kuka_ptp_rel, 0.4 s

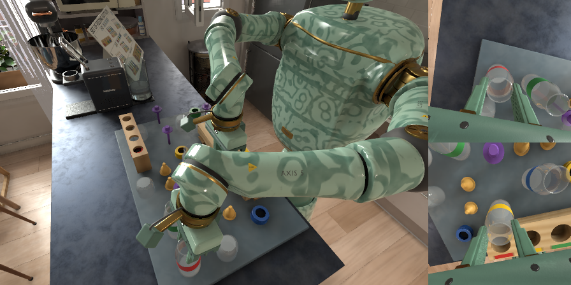R joints 110 -11 -103 59 -102 101 -144, 492 100 151, 0 0 -100, 0 -100 0, 37. L joints 104 28 -105 58 123 -90 56, 652 250 124, 19 0 -98, 0 -100 0, 36. Torso joints 349. Base. Camera 696 418 572, -35 -63 -69, -89 46 3

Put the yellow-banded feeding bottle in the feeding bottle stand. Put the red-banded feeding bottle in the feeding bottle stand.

R: PTP_REL {A1 4.38, A2 10.74, A3 4.81, A4 22.72, A5 -0.85, A6 1.26, A7 11.85}
R: GRIP(24.8)
L: PTP_REL {A1 0.31, A2 -0.09, A3 -0.57, A4 -0.12, A5 0.40, A6 0.27, A7 -0.23}
L: GRIP(24.9)
